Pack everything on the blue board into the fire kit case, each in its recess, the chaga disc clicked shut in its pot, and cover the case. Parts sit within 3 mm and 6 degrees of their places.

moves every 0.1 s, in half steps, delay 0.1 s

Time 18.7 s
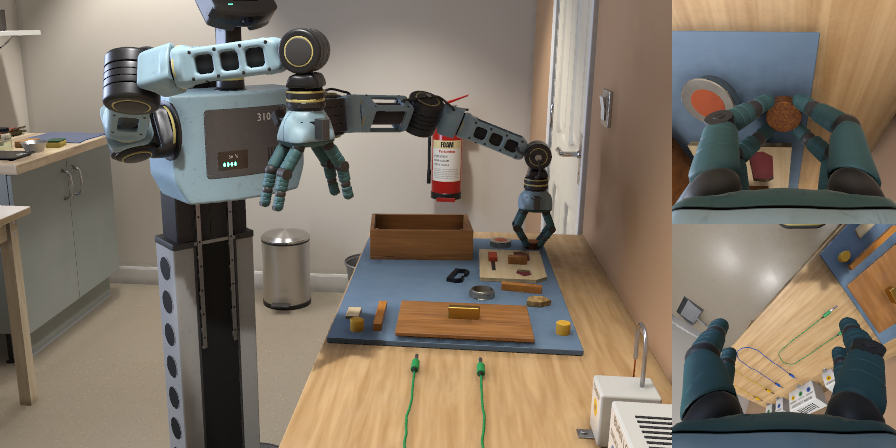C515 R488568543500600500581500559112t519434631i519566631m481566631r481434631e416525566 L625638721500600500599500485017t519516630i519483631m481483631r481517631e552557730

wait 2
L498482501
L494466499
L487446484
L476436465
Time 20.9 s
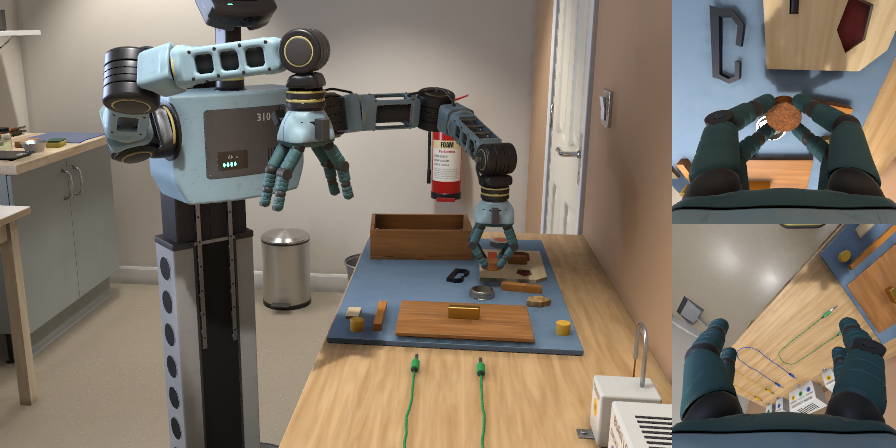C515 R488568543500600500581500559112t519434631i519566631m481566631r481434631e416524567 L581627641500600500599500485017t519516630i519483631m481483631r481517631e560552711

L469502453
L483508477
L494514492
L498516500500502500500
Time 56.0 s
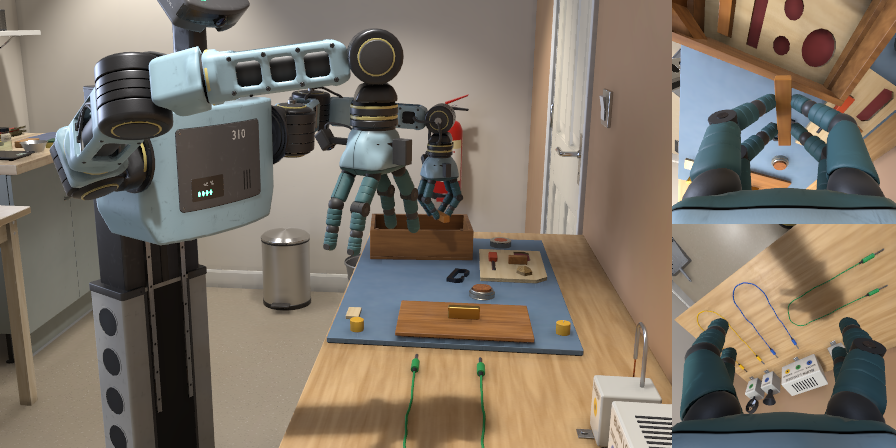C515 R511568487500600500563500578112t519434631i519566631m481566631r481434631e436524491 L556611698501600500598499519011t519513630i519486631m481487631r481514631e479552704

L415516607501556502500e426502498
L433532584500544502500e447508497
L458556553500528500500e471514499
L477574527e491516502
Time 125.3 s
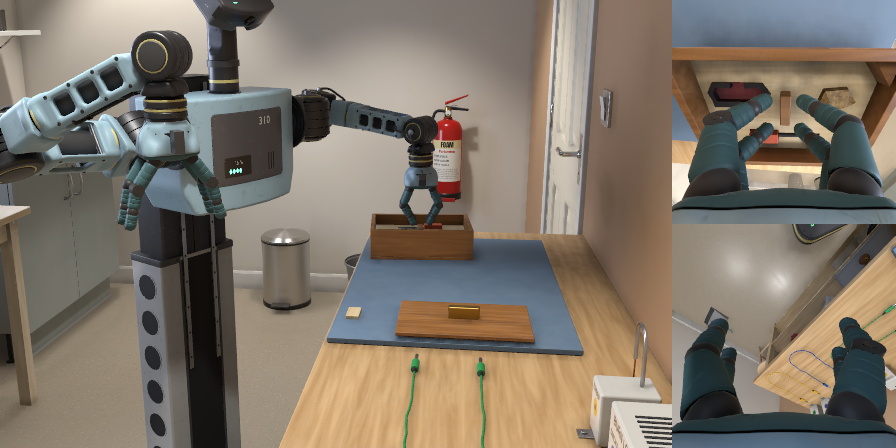C515 R440568516500600500587500550112t519434631i519566631m481566631r481434631e375547536 L553618713503600500400503505024t518521631i519480631m481480631r481520631e490557755

L535490387500456502500e615502477
L536496373500450502500e629500464
L532500364500448500500
L529500359498446500500
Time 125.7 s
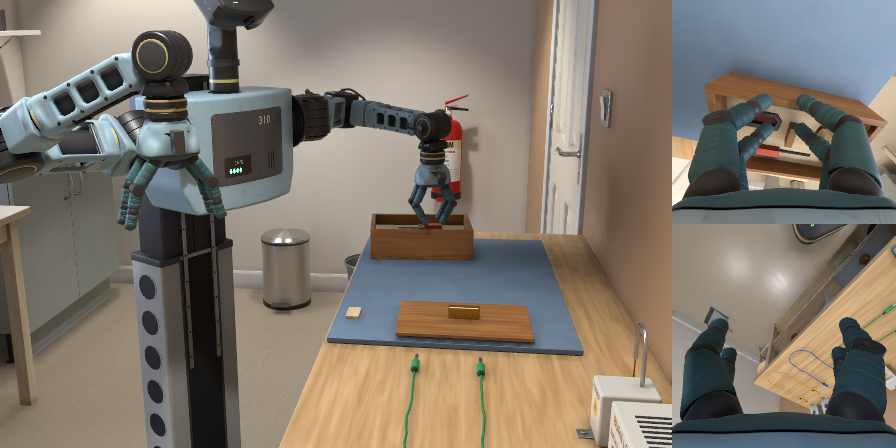C515 R441568516500600500587500550112t519434631i519566631m481566631r481434631e375546536 L559617694501600501402501479024t518521631i519480631m481479631r481520631e511557750

L526498354498446500500
L523498351498446500500
L517498350498448500500
L514500347498448500500
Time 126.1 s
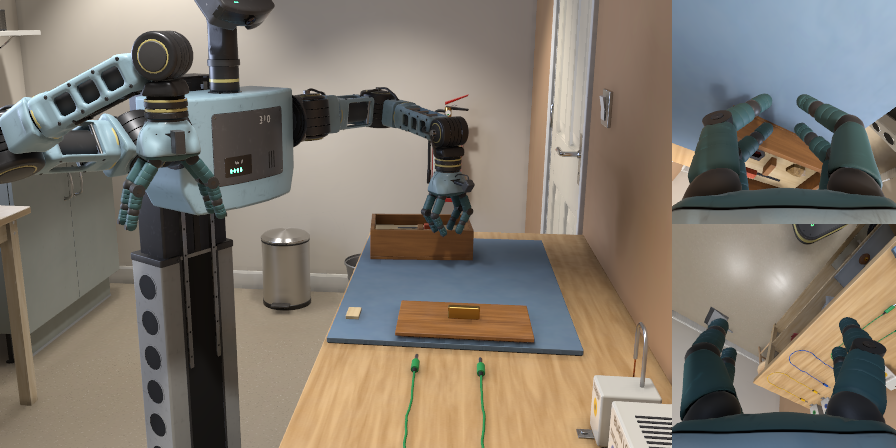C515 R441568516500600500587500550112t519434631i519566631m481566631r481434631e375547536 L564617669501600502414501450024t518521631i519480631m481479631r481520631e533554735

L509500343496446499500
L503500342496446499500
L499500341496446499500e564490361
L493498339496446499500e552486352
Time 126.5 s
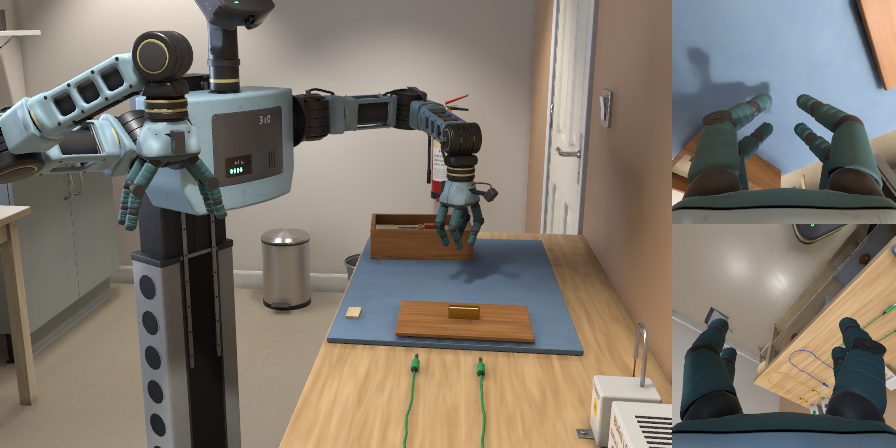C515 R441568516500600500587500550112t519434631i519566631m481566631r481434631e375547536 L566617643500600502433501426024t518521631i519480631m481479631r481520631e547553713

L489500340498446500500e538492349
L484504341499448498500
L479516344497448497500
L476530352496450499500
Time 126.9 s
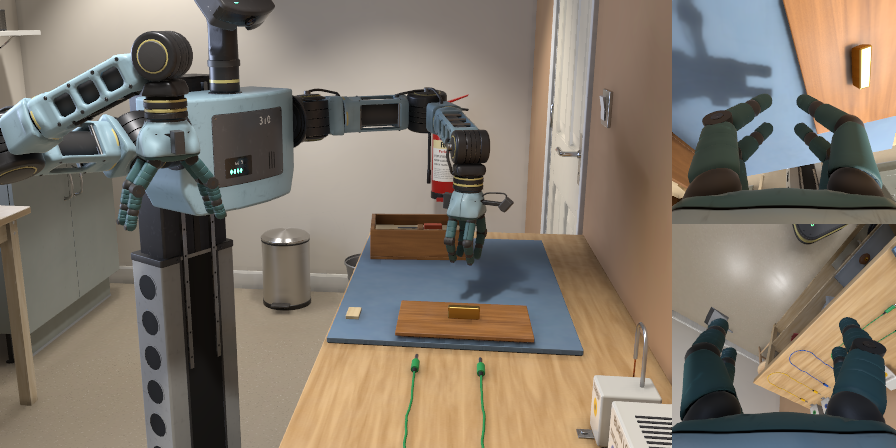C515 R441568516500600500587500550112t519434631i519566631m481566631r481434631e375547536 L564617616500600502459502409024t518521631i519480631m481479631r481520631e552553687

L476546376496458499500
L478558406496468499500
L486552441497480497500
L493540471497488497500
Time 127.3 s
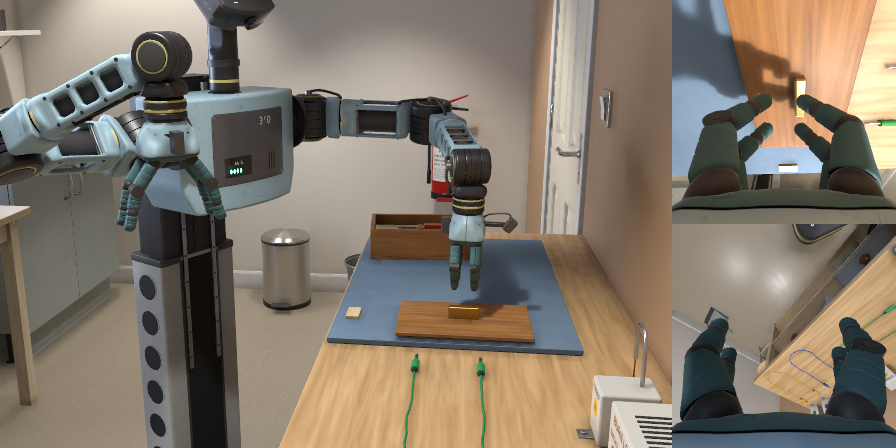C515 R440568515500600500587500550112t519434631i519566631m481566631r481434631e375547536 L560625595499600501481501402024t518521631i519480631m481479631r481520631e550557669

L498524491
L500510500498498500500
hold
hold
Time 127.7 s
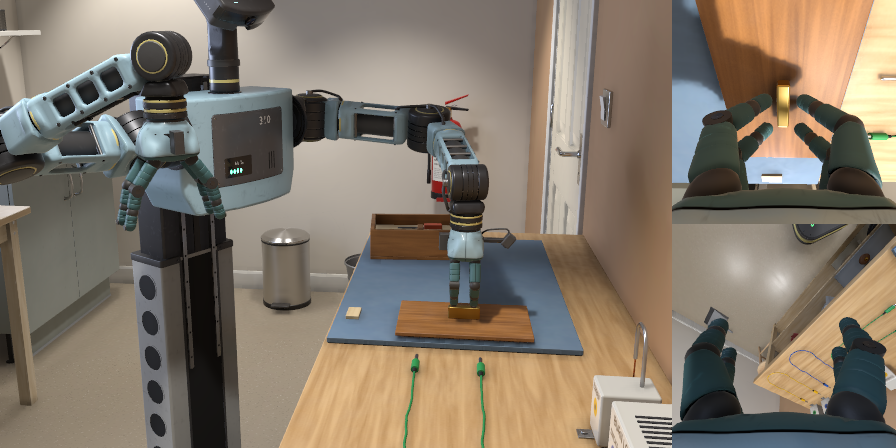C515 R440568516500600500587500550112t519434631i519566631m481566631r481434631e375547536 L560629593500600500485500401024t518521631i519480631m481479631r481520631e550558667

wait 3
L501498504
hold
hold
L499500504
hold
hold
L499510504
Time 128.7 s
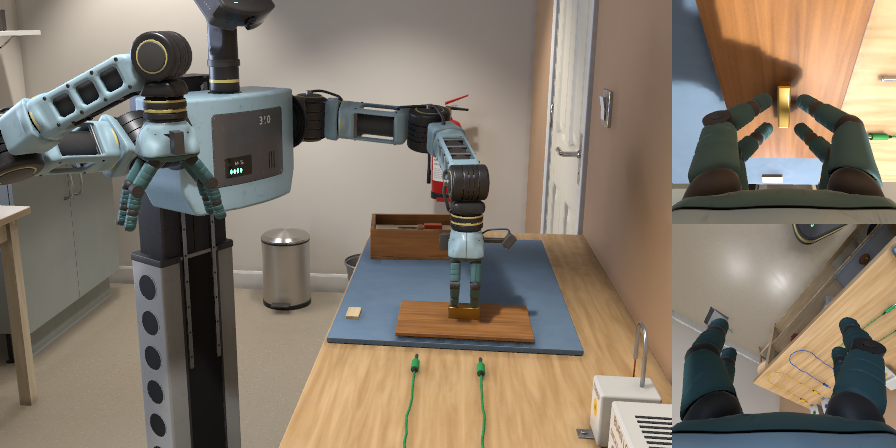C515 R440568516500600500587500550112t519434631i519566631m481566631r481434631e375547536 L560629593500600500485500401024t518521631i519480631m481479631r481520631e550558668

L499518504
L499524504
L500524502
L501520502
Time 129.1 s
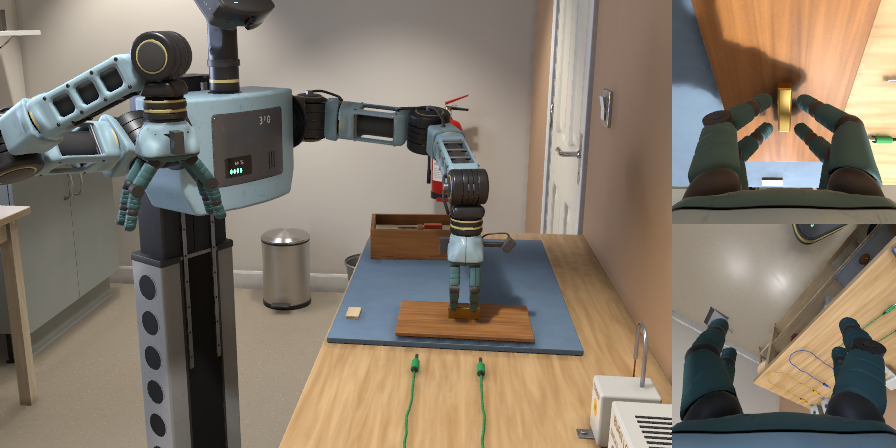C515 R440568516500600500587500550112t519434631i519566631m481566631r481434631e375547536 L560632593500600500485500401024t518521631i519480631m481479631r481520631e549560667

L501516502
hold
hold
hold
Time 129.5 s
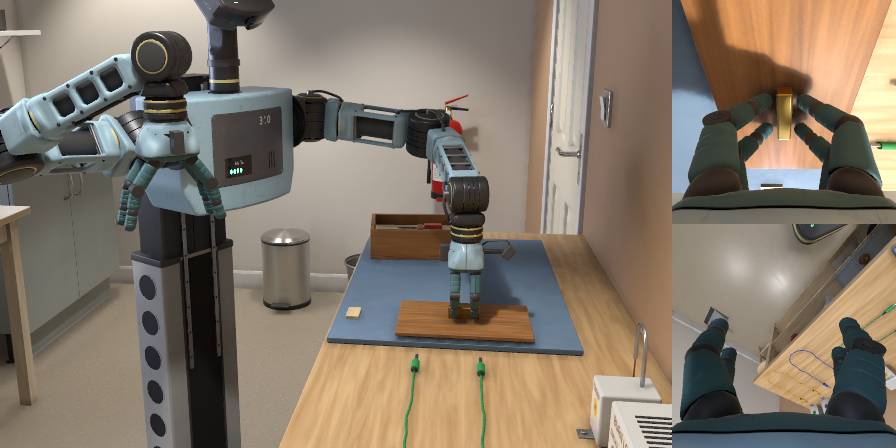C515 R440568516500600500587500550112t519434631i519566631m481566631r481434631e375547536 L560634593500600500485500401024t518521631i519480631m481479631r481520631e549561667

Lt500495500i500506500m500506500r500495500
hold
Lt500495500i500506500
Lt500495500i500506500m500506500r500495500
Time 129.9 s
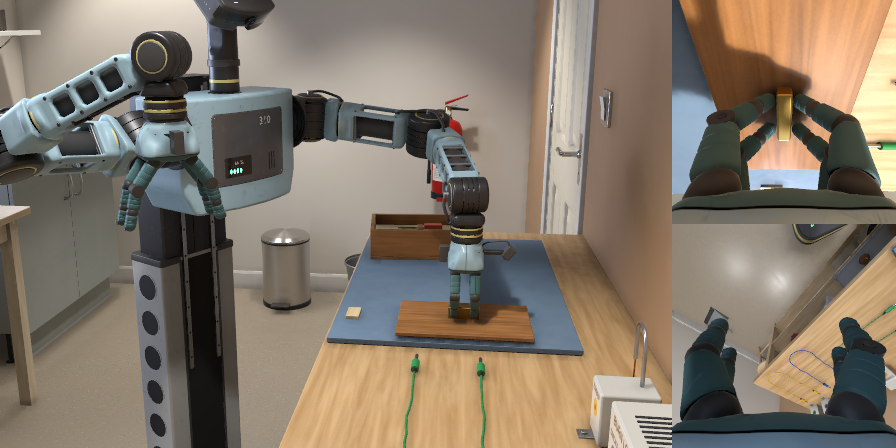C515 R440568516500600500587500550112t519434631i519566631m481566631r481434631e375547536 L560634593500600500485500401015t518516631i519485631m481484631r481516631e549561667

Lt500495500i500506500m500506500r500495500
Lt500499500i500502500m500501500r500499500
L499500504t500491496i500516493m500515493r500486494
Lt500482490i500529483m500528484r500473485
Lt500475486i500537475m500536476r500464477
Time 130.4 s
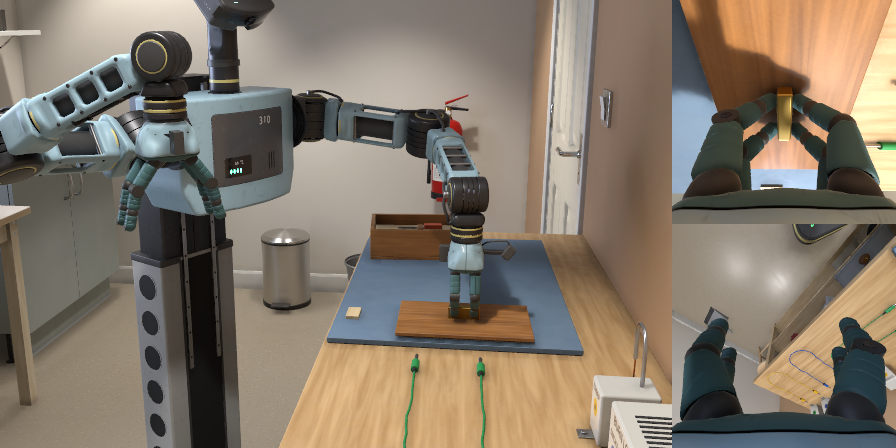C515 R441568516500600500587500550112t519434631i519566631m481566631r481434631e375547536 L560635593500600500485500401010t518514631i519487631m481487631r481514631e549561667

Lt500476487m500534477r500466478
Li500535476
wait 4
L498496501
hold
hold
L500488502
L499476504
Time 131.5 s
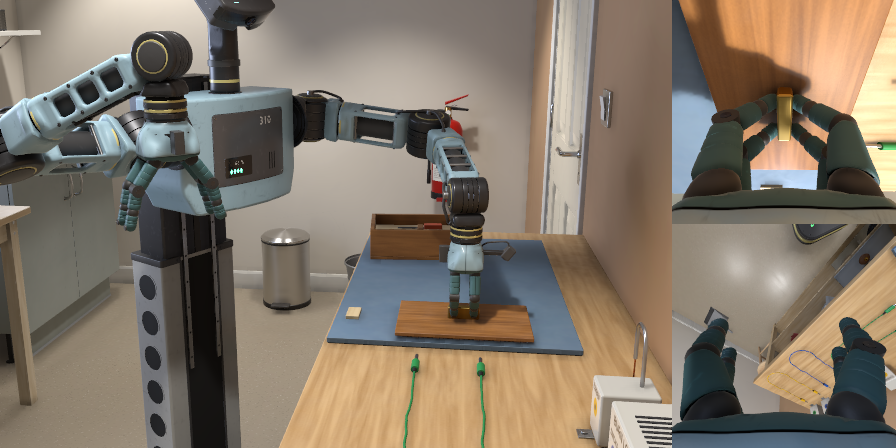C515 R441568516500600500587500550112t519434631i519566631m481566631r481434631e375547536 L560634593500600500485500401009t518513630i519488631m481488631r481513630e549561667

L502456515
L505436528
L512412550
L515402572
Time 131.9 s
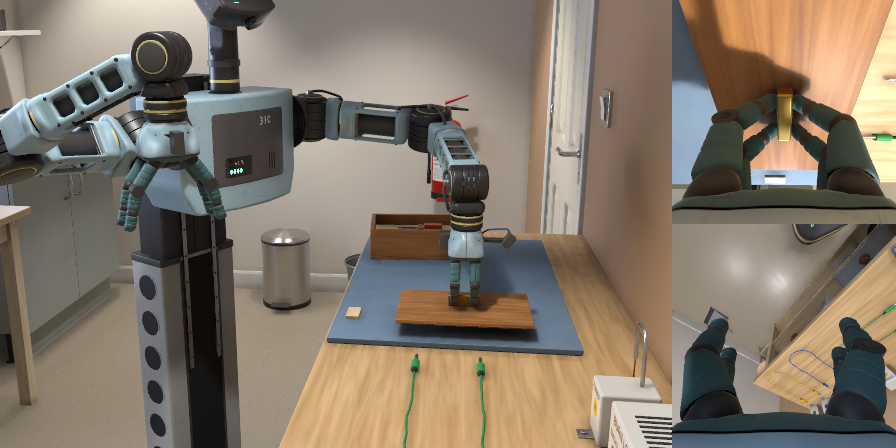C515 R441568515500600500587500550112t519434631i519566631m481566631r481434631e375547536 L561625597500600500485500401009t518513630i519488631m481488631r481513630e551557672

L519406596500498500500
L519422612e507464605
L520444627e499476617
L518466632501498502500e490488623
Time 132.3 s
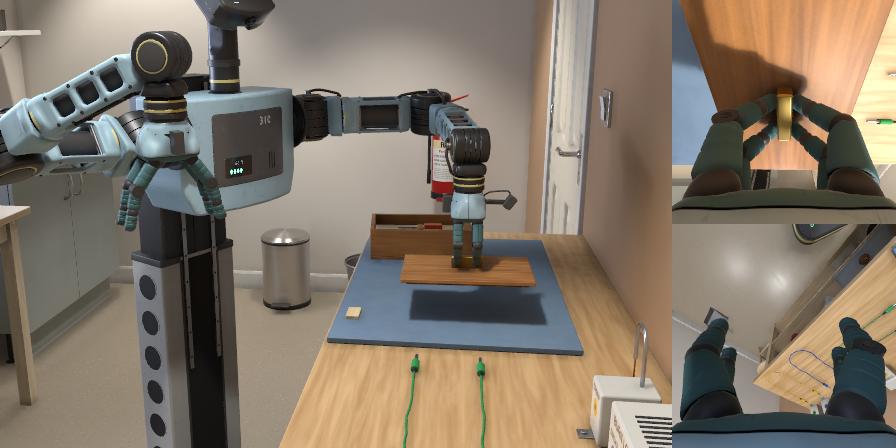C515 R441568516500600500587500550112t519434631i519566631m481566631r481434631e375547536 L564612613501600499486499401009t518513630i519488631m481488631r481513630e552551690

L513482637e480494621
L511492637502496500500
L505496637
L501498636
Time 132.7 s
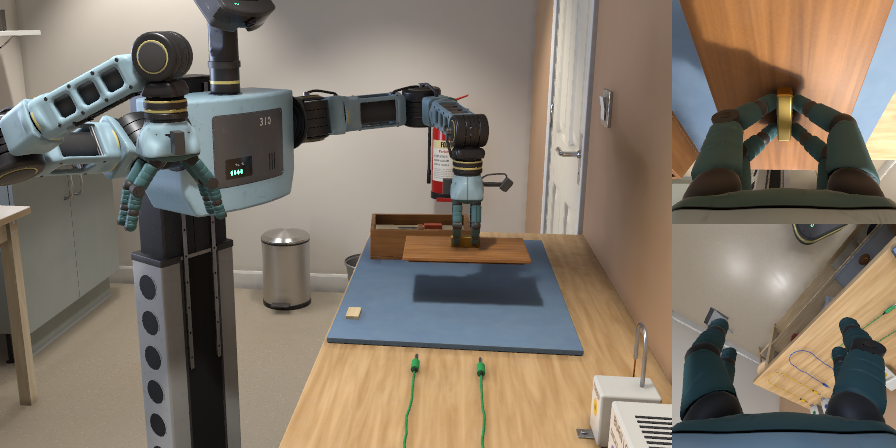C515 R441568516500600500587500550112t519434631i519566631m481566631r481434631e375547536 L566610636501600499487499401009t518513630i519488631m481488631r481513630e548551711

L497498635502498500500
L495498635
L491498634502498500500
L489498633502496500500
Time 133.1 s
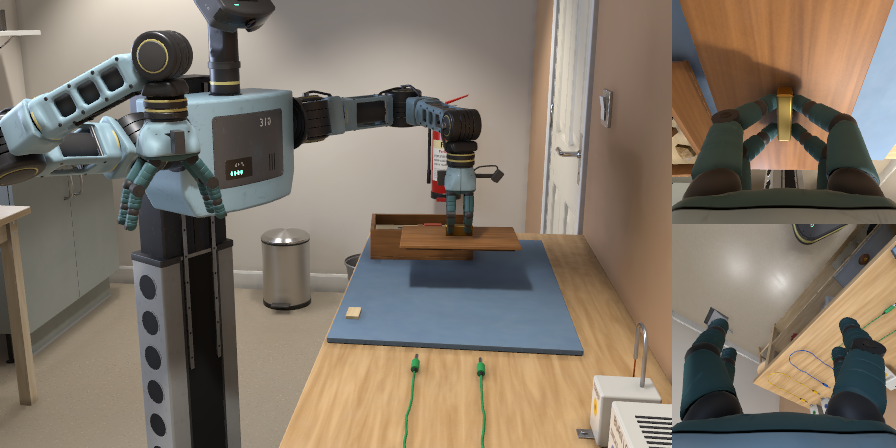C515 R441568516500600500587500550112t519434631i519566631m481566631r481434631e375547536 L566610658501600499488499401009t518513630i519488631m481488631r481513630e537554730

L483498632
L481498631
L478498628502498500500
L476498626
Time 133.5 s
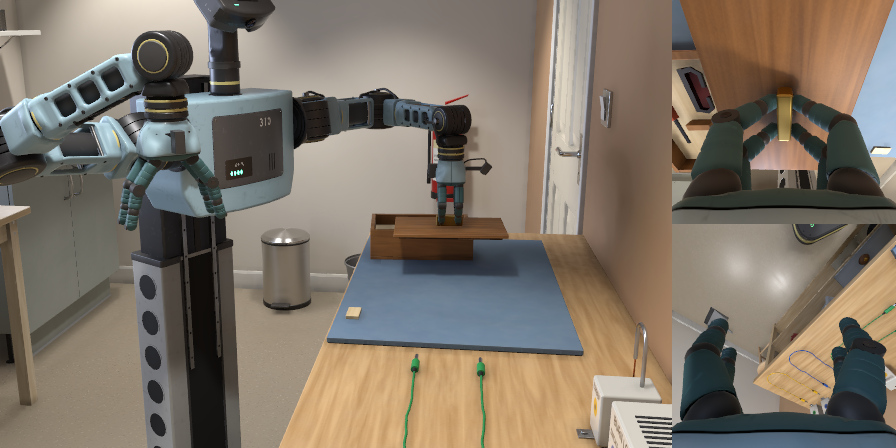C515 R441568516500600500587500550112t519434631i519566631m481566631r481434631e375547536 L563610680501600499490499401009t518513630i519488631m481488631r481513630e521557745

L473498623502496500500
L469498622
L468498620
L465498615502498500500
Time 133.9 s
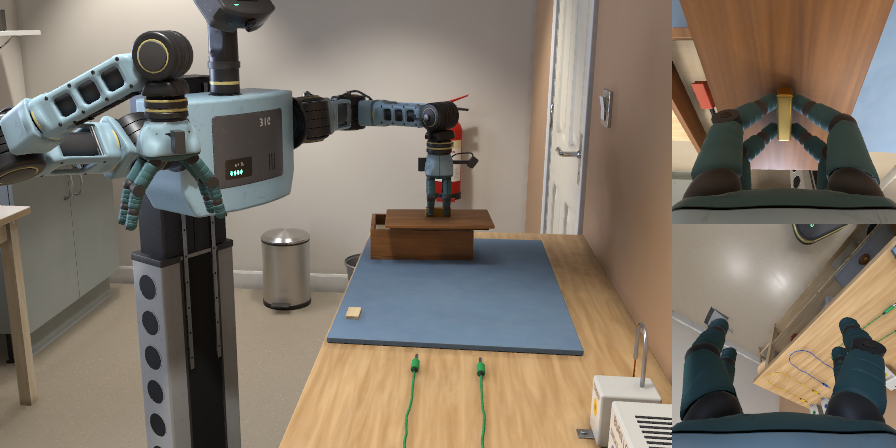C515 R441568516500600500587500550112t519434631i519566631m481566631r481434631e375547536 L559610700501600500491500400009t518513630i519488631m481488631r481513630e502559753

L468496603e409508516
L469496589500498500500e417510510
L476498570
L481498551
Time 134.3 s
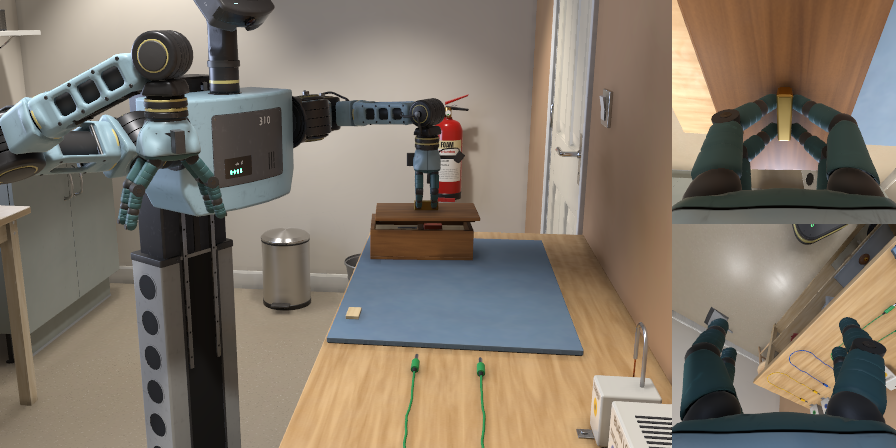C515 R441568516500600500587500550112t519434631i519566631m481566631r481434631e375546536 L554610716501600499492499400009t518513630i519488631m481488631r481513630e488560755

L488502532502498500500
L492504516
L497510505
L498514501
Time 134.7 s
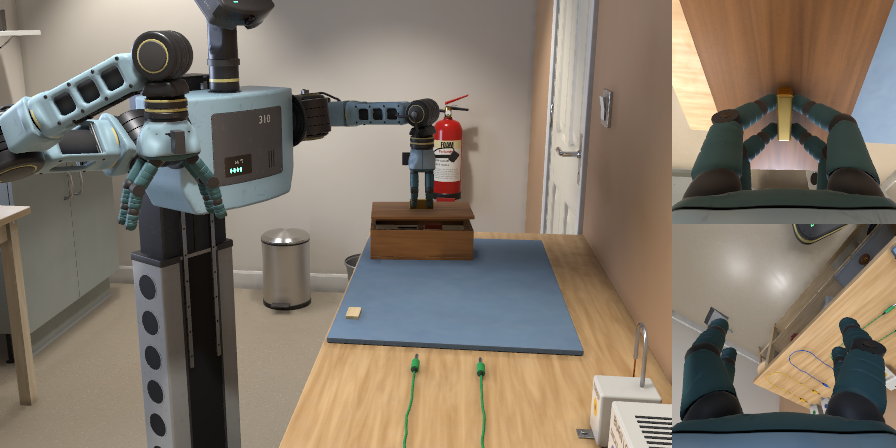C515 R441568516500600500587500550112t519434631i519566631m481566631r481434631e375546536 L553611720501600500493500400009t518513630i519488631m481488631r481513630e484560755

L498512500
hold
hold
hold
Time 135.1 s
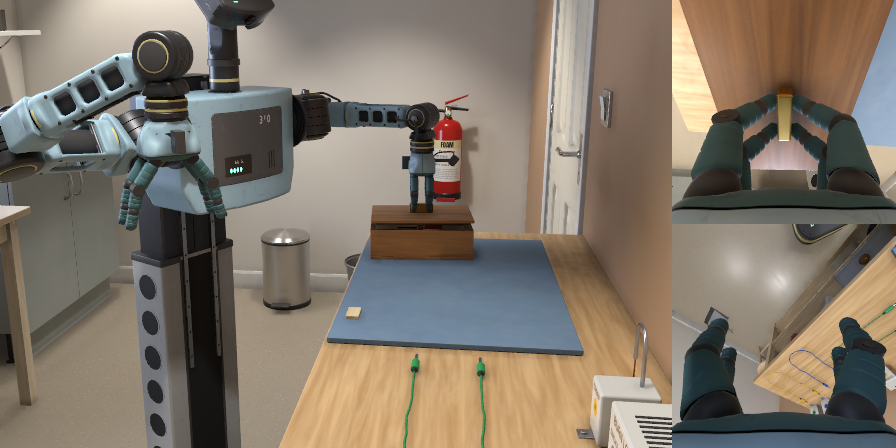C515 R441568516500600500587500550112t519434631i519566631m481566631r481434631e375546536 L553613720501600500493500400009t518513630i519488631m481488631r481513630e485560755

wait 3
L498496501
L498498501t500478488m500533478r500466478
L498502500
L498510500502502500500
L498514500
L498514500
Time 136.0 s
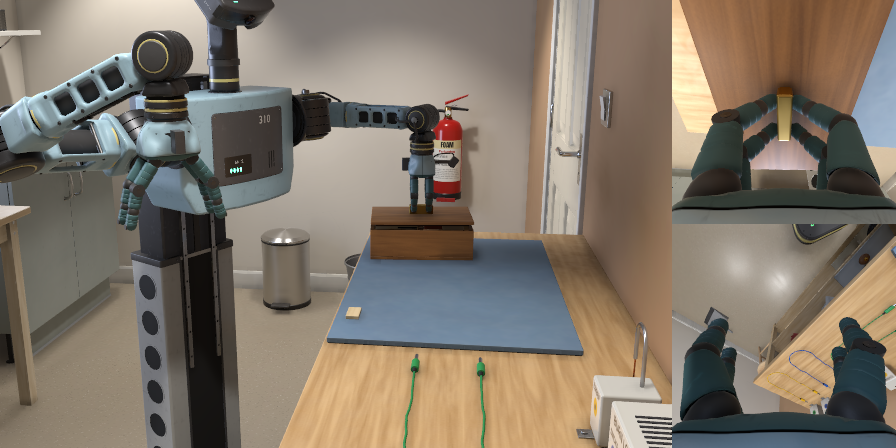C515 R441568516500600500587500550112t519434631i519566631m481566631r481434631e375546536 L553615720500600501493501400009t518513630i519488631m481488631r481513630e485559755

L498510500
L498510501t500483492i500528483m500527485r500473485e502506499
Lt500494498i500510496m500510496r500490496
Lt500501500i500499500m500499500r500501500
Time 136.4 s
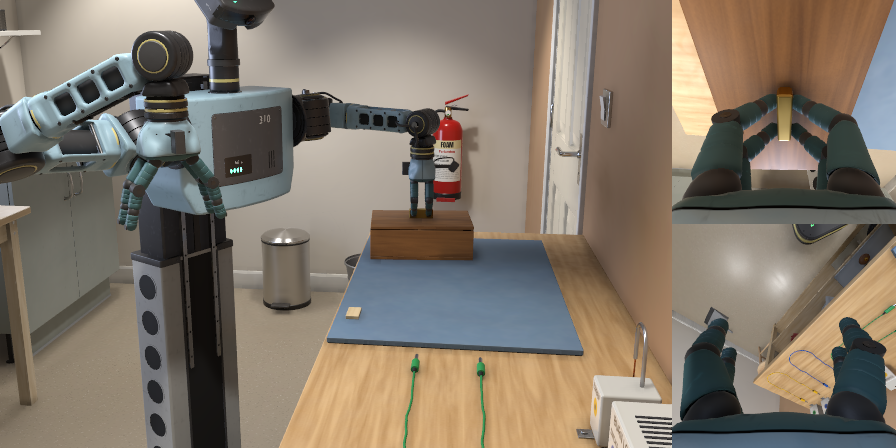C515 R441568516500600500587500550112t519434631i519566631m481566631r481434631e375547536 L553617720500600501492501400010t518514630i519487631m481488631r481514631e485560755

Lt500503500i500497500m500497500r500503500
Lt500504500i500496500m500496500r500504500
hold
L498500500
